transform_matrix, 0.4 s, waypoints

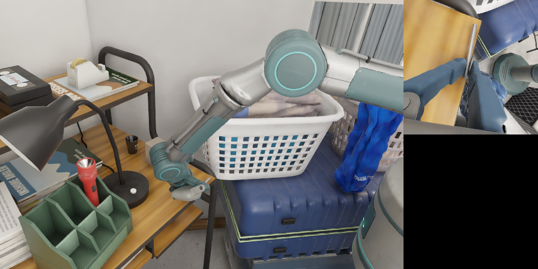R 619 153 10, 0 -54 -84, -100 -1 1, 12. Camera 208 742 685, 48 -70 -53, -80 -59 6
matrix: 0.011 -1.000 -0.001 0.619 -0.844 -0.009 -0.536 0.153 0.536 0.007 -0.844 0.010; gripper: 0.012

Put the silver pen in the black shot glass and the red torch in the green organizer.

matrix: 0.004 -1.000 -0.005 0.618 -0.844 -0.001 -0.536 0.151 0.536 0.007 -0.844 0.006; gripper: 0.000
